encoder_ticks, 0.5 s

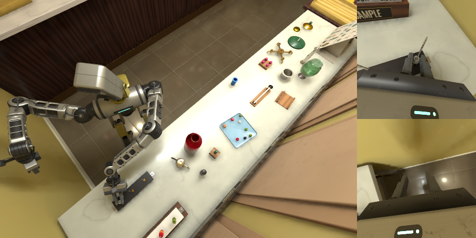R joints 58 122 -36 121 -86 98 78, 235 -529 971, 13 -39 -91, -95 -31 0, 45. L joints 106 -18 -109 62 -119 60 83, 569 -195 880, 77 -18 -61, -23 -97 0, 19. Torso joints 242. Base. Camera 618 96 1905, -33 18 -92, 41 91 4
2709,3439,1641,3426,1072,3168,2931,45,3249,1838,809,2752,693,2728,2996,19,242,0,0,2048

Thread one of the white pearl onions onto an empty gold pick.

2709,3439,1643,3426,1073,3169,2931,45,3248,1841,812,2754,700,2729,2991,34,242,0,0,2048
